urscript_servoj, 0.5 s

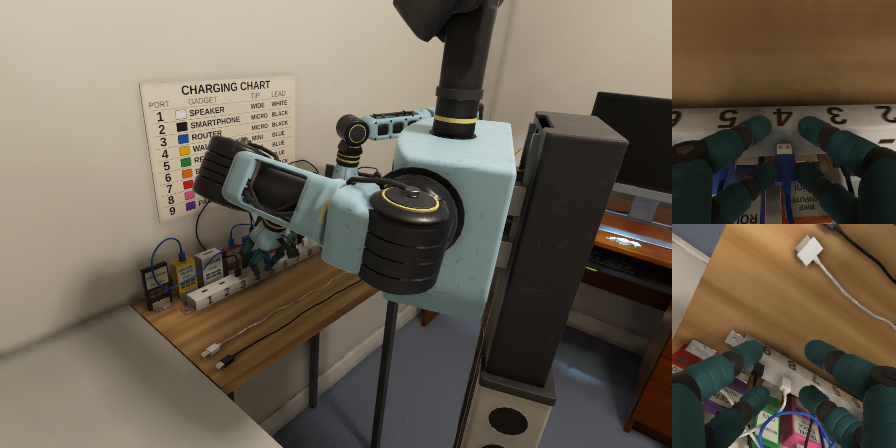R joints 73 98 -77 138 86 -81 -64, 333 -337 143, 9 2 -100, -24 97 0, 27, tips 19 -22 131, 19 22 131, -19 19 131, -19 -18 131. L joints 95 -12 -118 77 76 -59 -13, 471 -136 54, 39 -8 -92, 35 94 6, 17, tips 19 17 131, 19 -16 131, -19 -12 129, -19 16 131. Torso joints 689. Base. Camera 10 636 579, 29 -86 -42, -94 -34 5
servoj([1.2670, 1.7150, -1.3357, 2.4049, 1.5077, -1.4147, -1.1161]) # right
rq_move(193) # right
set_thumb([0.019, -0.022, 0.131]) # right
set_index([0.019, 0.022, 0.131]) # right
set_middle([-0.019, 0.019, 0.131]) # right
set_ring([-0.019, -0.018, 0.131]) # right
servoj([1.6627, -0.2109, -2.0577, 1.3518, 1.3239, -1.0283, -0.2213]) # left
rq_move(216) # left
set_thumb([0.019, 0.017, 0.131]) # left
set_index([0.019, -0.016, 0.131]) # left
set_middle([-0.019, -0.012, 0.129]) # left
set_ring([-0.019, 0.016, 0.131]) # left
set_torso([0.689])
set_base([0.000, 0.000, 0.0000])

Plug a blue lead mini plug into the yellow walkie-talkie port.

servoj([1.2632, 1.7105, -1.3398, 2.4015, 1.5017, -1.4106, -1.1146]) # right
rq_move(192) # right
set_middle([-0.019, 0.019, 0.130]) # right
servoj([1.6068, -0.1769, -2.0408, 1.3701, 1.2304, -1.0193, -0.2412]) # left
rq_move(217) # left
set_thumb([0.019, 0.016, 0.131]) # left
set_index([0.019, -0.017, 0.131]) # left
set_middle([-0.018, -0.002, 0.125]) # left
set_ring([-0.024, 0.005, 0.127]) # left
set_torso([0.691])
set_base([0.000, 0.000, 0.0001])
